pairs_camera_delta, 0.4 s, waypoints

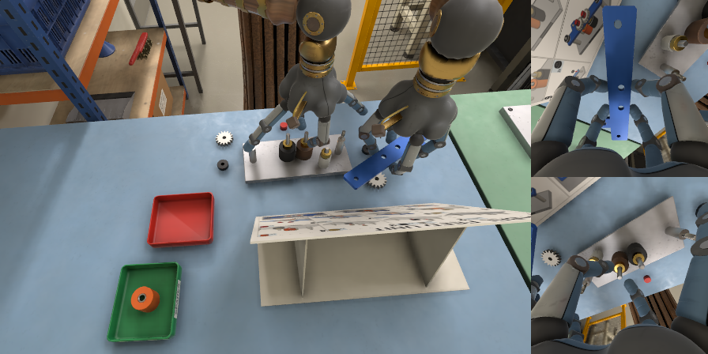R 97 -104 682, 3 53 85, -35 -79 50, 34, tips 0 -27 178, 144 0 159, 0 26 178, -144 0 159. L 280 -56 636, 3 53 85, -99 -12 11, 55, tips 0 38 179, 37 -1 178, 1 -37 179, -37 1 178. Base. Camera 630, -3 -52 -85

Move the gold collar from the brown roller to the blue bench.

R: position x=+0 y=+5 z=+9 grip=+3 thumb thumb_x=+0 thumb_y=-1 thumb_z=+0 index index_x=+2 index_y=+0 index_z=-1 middle middle_x=+0 middle_y=+2 middle_z=+1 ring ring_x=-2 ring_y=+0 ring_z=-1 | L: position x=+0 y=+0 z=-1 grip=-15 thumb thumb_x=+1 thumb_y=-10 thumb_z=-4 index index_x=-13 index_y=+9 index_z=-5 middle middle_x=-8 middle_y=+13 middle_z=-5 ring ring_x=+11 ring_y=-9 ring_z=-4 | base forward=+0 left=+0 turn_left=+0.0
